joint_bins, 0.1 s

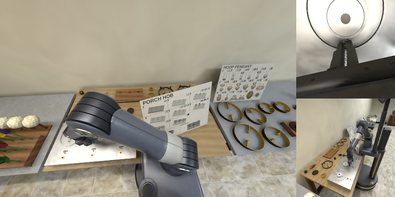R joints -74 55 78 0 48 56, 203 488 79, 0 0 -100, 31 -95 0, 8. Torso joints 581. Base. Camera 13 150 778, 59 -5 -81, -9 -100 0

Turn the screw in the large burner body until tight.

129 129 126 130 129 173 13 128 128 128 128
